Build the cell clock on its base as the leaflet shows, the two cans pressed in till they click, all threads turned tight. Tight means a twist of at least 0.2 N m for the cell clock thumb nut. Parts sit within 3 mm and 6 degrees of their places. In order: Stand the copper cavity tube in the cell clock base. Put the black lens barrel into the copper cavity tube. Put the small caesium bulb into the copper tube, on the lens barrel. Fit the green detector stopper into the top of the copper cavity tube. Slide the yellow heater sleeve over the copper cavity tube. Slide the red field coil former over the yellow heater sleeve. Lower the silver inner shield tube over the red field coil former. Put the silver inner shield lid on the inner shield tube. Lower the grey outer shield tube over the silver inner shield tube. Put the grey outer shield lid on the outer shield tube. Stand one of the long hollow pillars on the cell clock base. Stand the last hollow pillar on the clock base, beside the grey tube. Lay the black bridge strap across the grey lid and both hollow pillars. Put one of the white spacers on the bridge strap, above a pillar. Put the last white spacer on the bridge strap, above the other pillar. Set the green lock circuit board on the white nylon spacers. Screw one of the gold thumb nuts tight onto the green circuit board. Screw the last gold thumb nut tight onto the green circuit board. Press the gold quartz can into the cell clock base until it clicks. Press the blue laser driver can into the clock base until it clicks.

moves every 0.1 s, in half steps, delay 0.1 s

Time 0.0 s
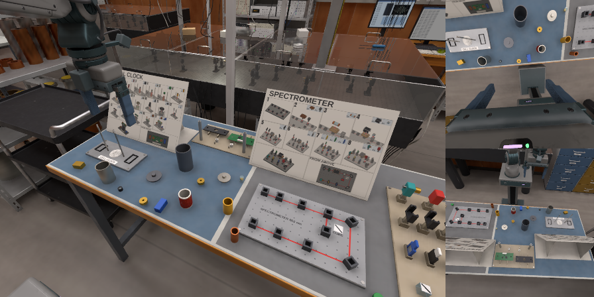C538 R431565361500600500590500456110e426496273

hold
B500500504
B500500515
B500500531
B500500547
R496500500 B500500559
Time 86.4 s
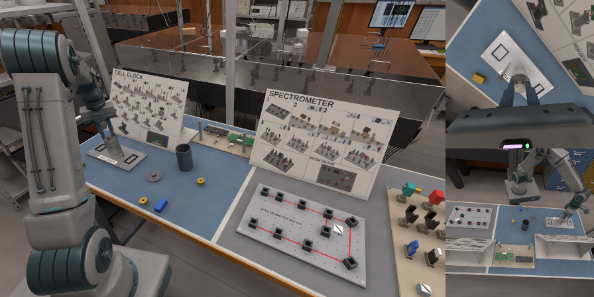C538 R382619424499600500590500545023e415526349

R538434489
R553454487
R568478484498500499540
R585492479498500499540
R598500476500500500540
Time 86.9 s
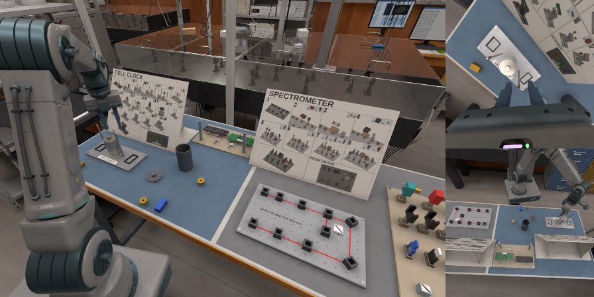C538 R397609421500600500590500545063e421521341

R606508473
R606512473
R606512473
R605514475
R606514473
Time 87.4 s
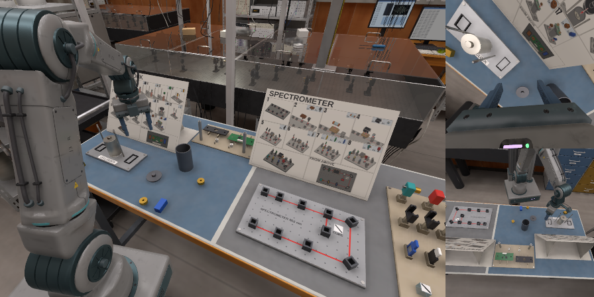C538 R421611415499600500590500545074e427518334

R603516474
R605514475
R603516474
R601518475
R584520478
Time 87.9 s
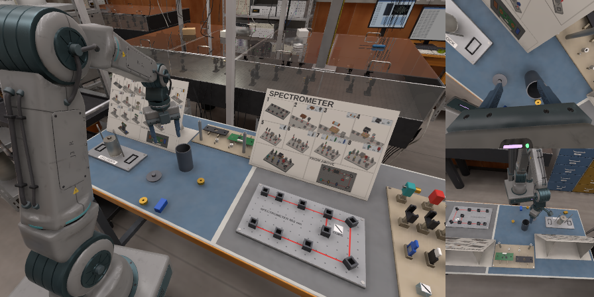C538 R448615409499600500590500545074e434517330

R562518485
R537514491
hold
hold
hold
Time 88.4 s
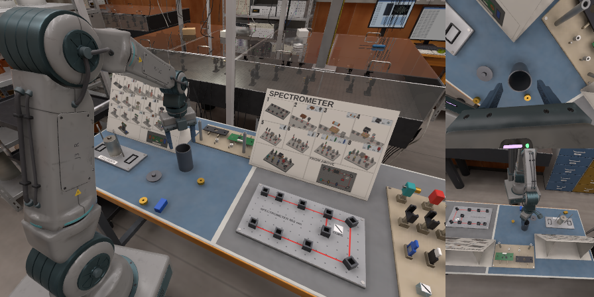C538 R459619406499600500590500545074e438517331

R500500500498500499500
hold
hold
R500510500
R500520500
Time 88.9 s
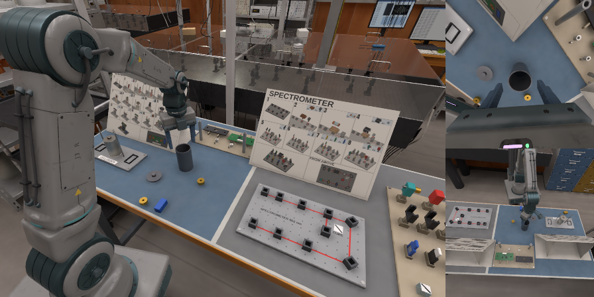C538 R459619406500600500590500545074e438517331

R502534501
R502540501
R500538500
R500528500
R500514500
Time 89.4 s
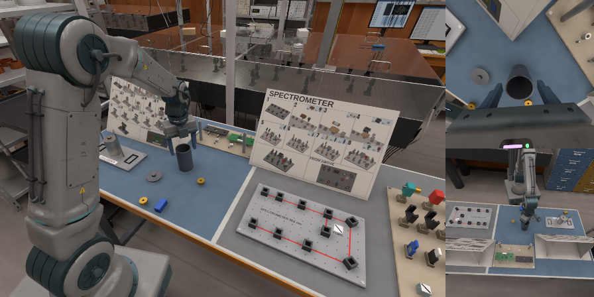C538 R459628406500600499589500545074e439519335

hold
hold
R500500500500500500476
hold
hold
R500500500
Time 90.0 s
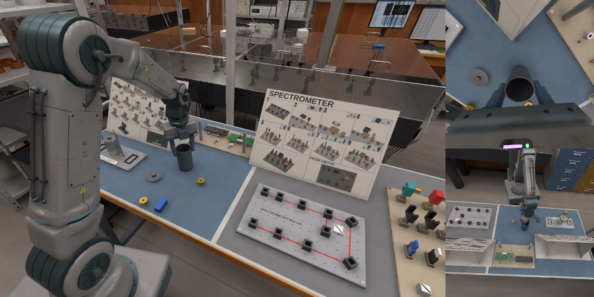C538 R459628406500600500589500545057e440520336

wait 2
R498482499
R495464502
R475444506
R453432511
R427430518
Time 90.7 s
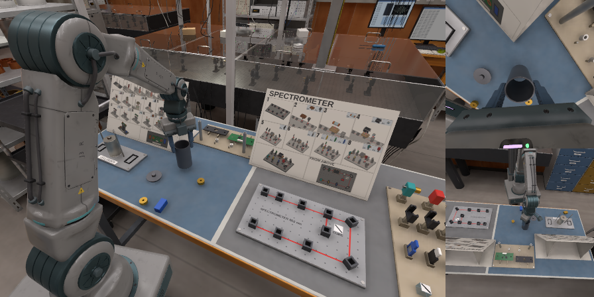C538 R458623406500600499590500544058e438518333

R415434521
R409440523
R410444521
R407446522
R407446522
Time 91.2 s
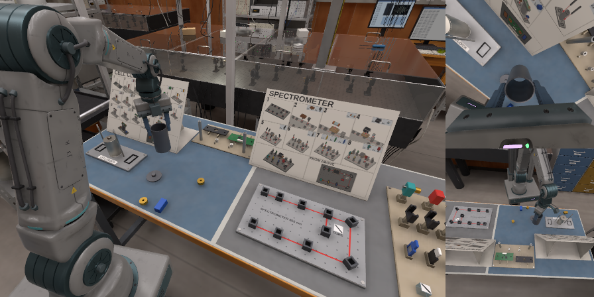C538 R434606412500600499590500545058e430516329

R405446523
R406448521
R405450523
R405452523
R412460522
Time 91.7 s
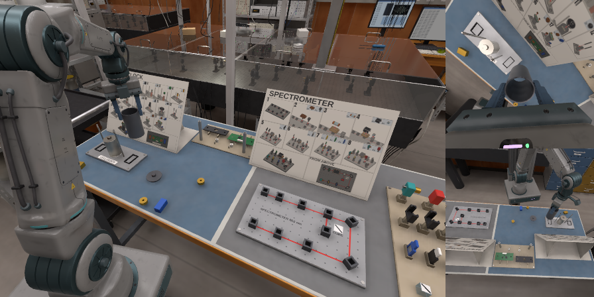C538 R412594417500600499590500545058e425516331

R418470518502500501500
R418484518
R415494521
R427506518
R449516513
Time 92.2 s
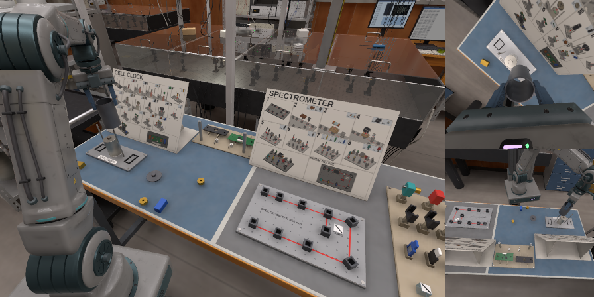C538 R388588423500600500590500544058e418521341

R472538507
R485560504
R493564501
R498548499
R501524498
